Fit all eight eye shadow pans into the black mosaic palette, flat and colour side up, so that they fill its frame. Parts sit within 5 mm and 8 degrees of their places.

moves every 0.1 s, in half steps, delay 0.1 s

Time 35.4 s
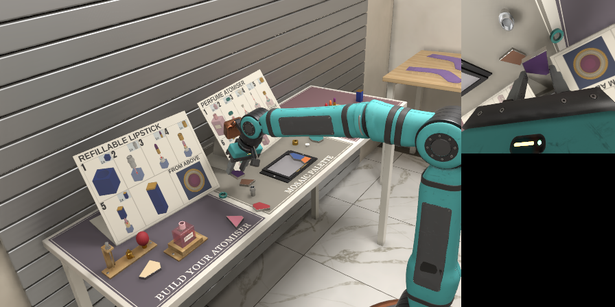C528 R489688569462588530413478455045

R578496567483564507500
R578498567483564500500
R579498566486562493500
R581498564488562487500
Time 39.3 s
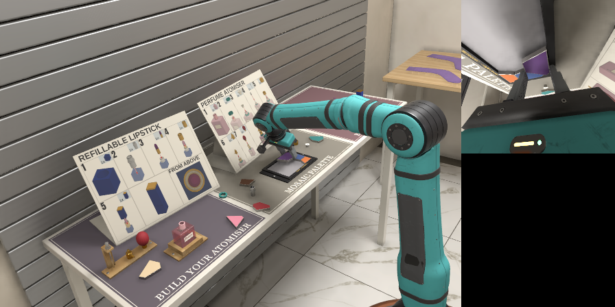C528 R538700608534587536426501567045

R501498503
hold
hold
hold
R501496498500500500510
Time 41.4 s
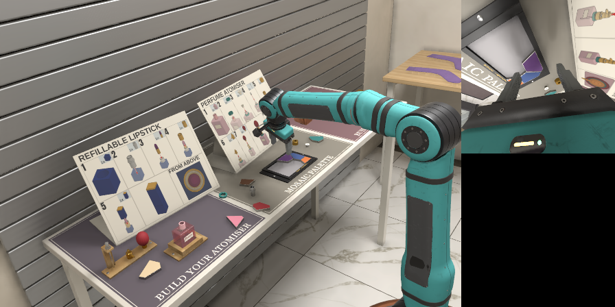C528 R527688601501593536445471578072

R422488437491548562500
R422490433482554551500
R421494428475558542500
R422496426467558533500
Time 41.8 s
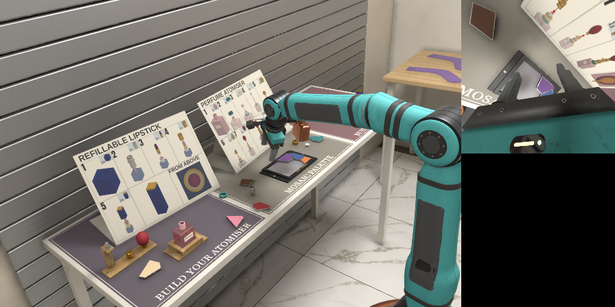C528 R513686590478592534484463591072

R423502424461554527500
R423510424459548526500
R428520428460542524500
R445536445467532522500
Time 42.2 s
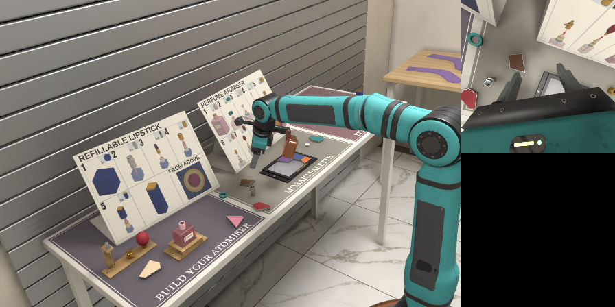C528 R499687577471593522520484597072

R466550465475522517500
R484550484486512510500
R494540492
R499522496
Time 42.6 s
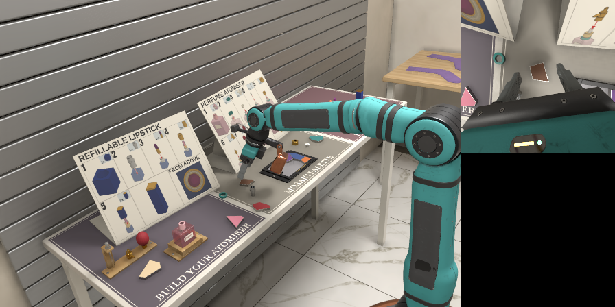C528 R493695572465593513534499594072

hold
hold
hold
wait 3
R501504498499498502484
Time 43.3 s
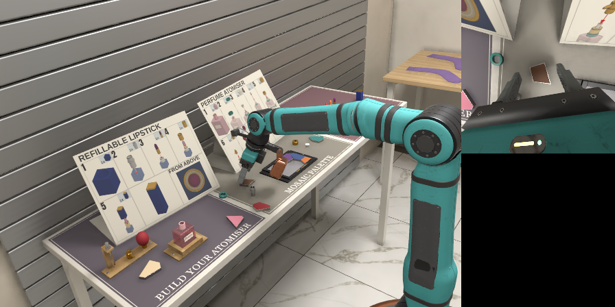C528 R493697571465593513534500594072

R501510498499496502500
R501520498
R501524498500496500500
R501522496
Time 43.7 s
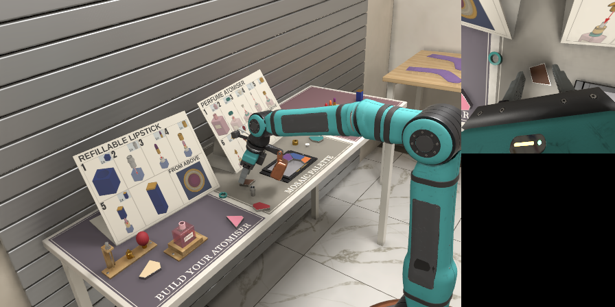C528 R492700571464593512532500595056

R501518496
hold
hold
hold
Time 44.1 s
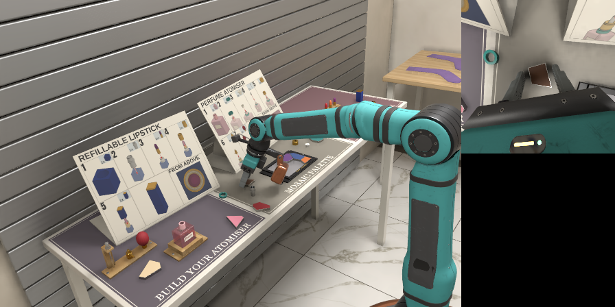C528 R492703571464593511531500595056

R500498500502500501476
hold
hold
hold
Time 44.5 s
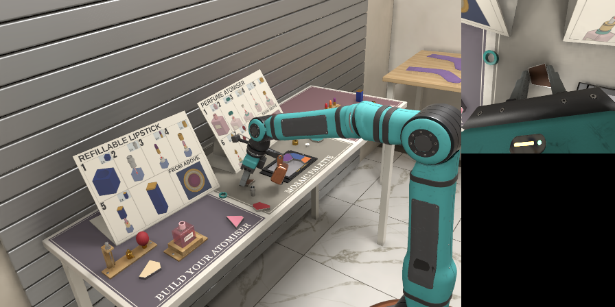C528 R492703571464592512531500595037

hold
R501498498500500500494
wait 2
R503484499500500500492
R503470499500498500500
R508450501503488499500
R514440507508476496500
R531440521515462493500
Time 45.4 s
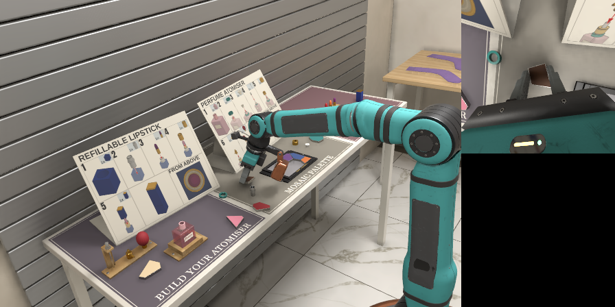C528 R493698571464593511527499596037

R547448535520450490500
R560462546525440488500
R564472548525436488500
R565482546517434487500
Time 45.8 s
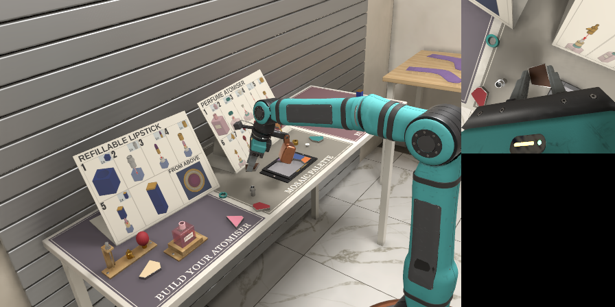C528 R501689578466593511495486599037

R562488541506434487500
R561492538493434491500
R558498533481436493500
R553508529473444497500
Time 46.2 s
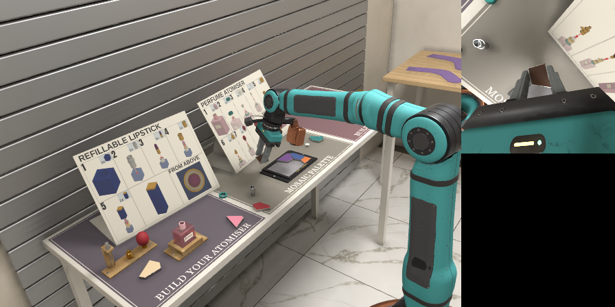C528 R512687585469595500456485588037

R545522522471450498500
R531536513476462502500
R520544505482472502500
R507540498
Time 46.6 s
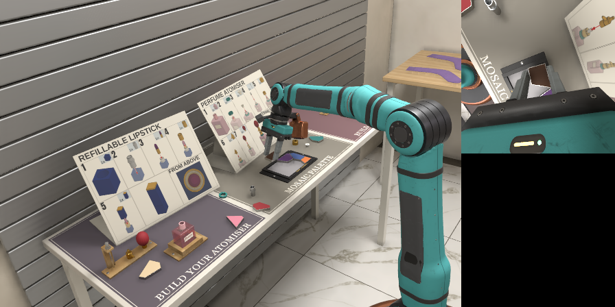C528 R519692589472593477432498573037

R503532497
R501516496
R501506496500500500500
hold
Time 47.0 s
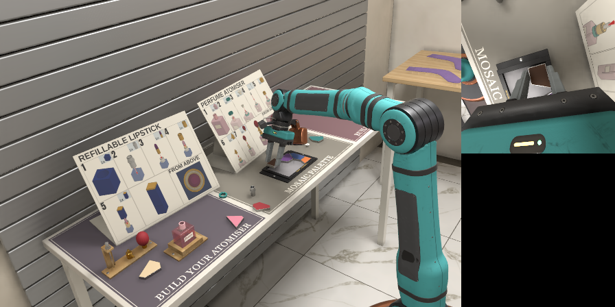C528 R520698589473593473429500570037

hold
hold
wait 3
R501500496
R503502497498502499500
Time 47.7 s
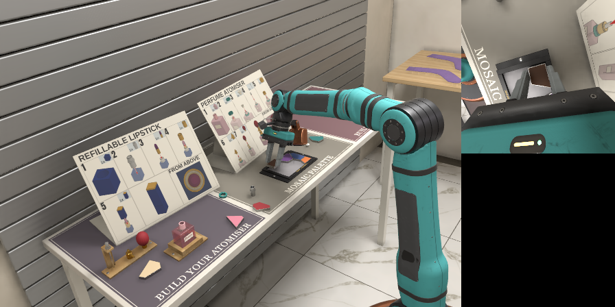C528 R520698589473592473429500570037

R503508497
R503512497
R501512496
R499508497
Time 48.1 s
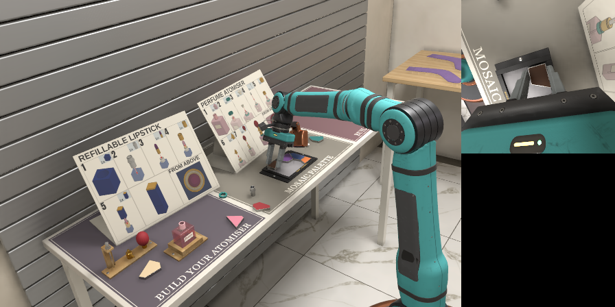C528 R520700589473592472429501571037

R496502499
R494500498
R494498498
hold
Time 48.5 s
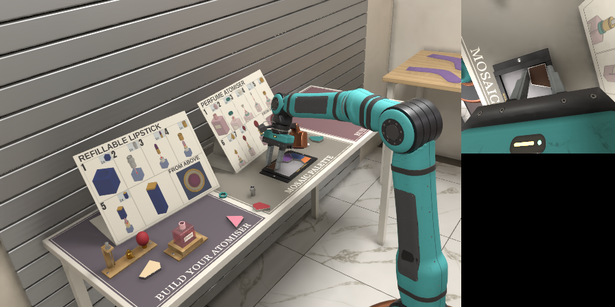C528 R519701589473592472429501571037

hold
hold
R501496498500500500510
R501496498500500500507
hold
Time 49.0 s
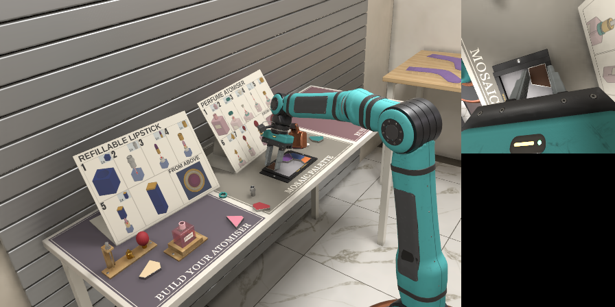C528 R519701589473592472429501571046

R501498496
hold
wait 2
R501486498
R501474498503500499500
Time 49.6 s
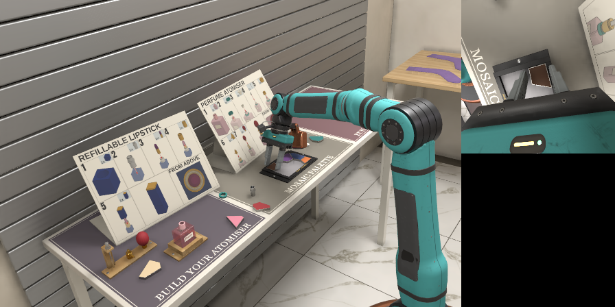C528 R519701589473592472429501571044

R499456491509498499500
R496444482518496498515
R491444459531492496500
R486454438544488496523
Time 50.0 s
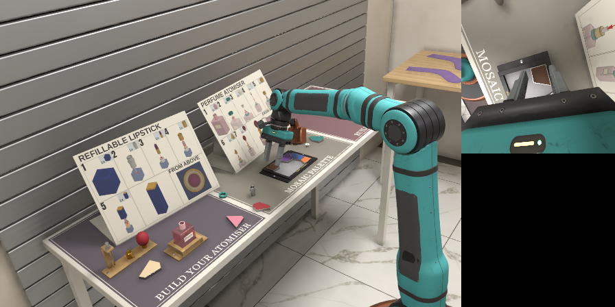C528 R519693587475594478428497570058

R480468417553484495500
R477476407556480496516
R475482400553476495500
R474486393548472491500
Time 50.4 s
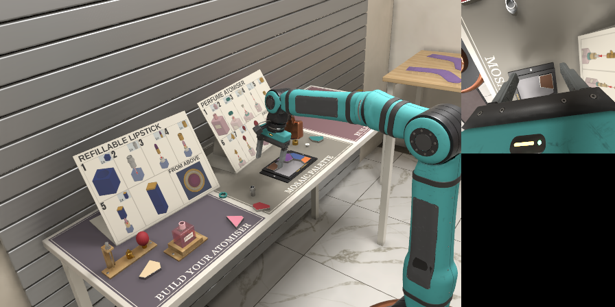C528 R515688573479598506421480558090

R474488385539470484500
R476492381534470476500
R479496385529472466500
R481502392528476461500
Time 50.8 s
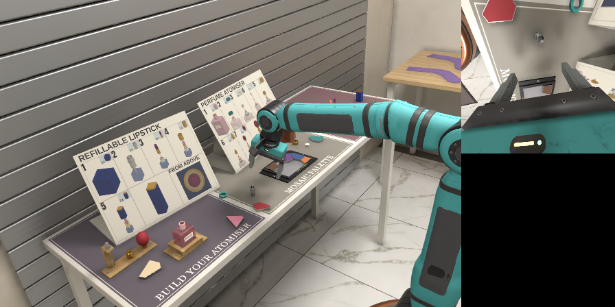C528 R510687553487596527410477537090

R483508403526482461500
R487518415525486464500
R491536440520492473500
R495548465513494481500
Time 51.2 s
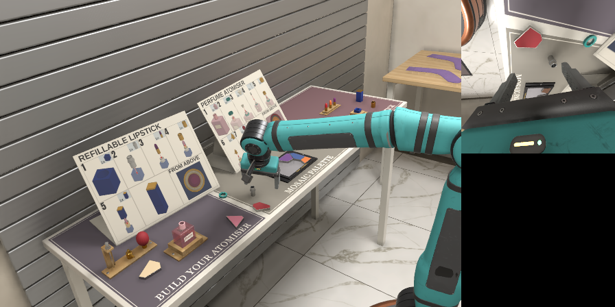C528 R507689537505591542403495524090

R499546485506498489500
R502536494502498494500
R503520499
hold
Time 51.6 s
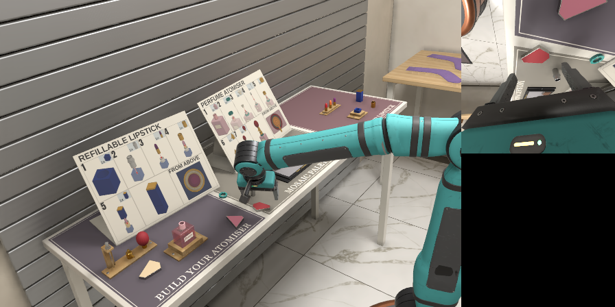C528 R506697534511588546402500522090

hold
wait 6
R502498501
R504498501
hold
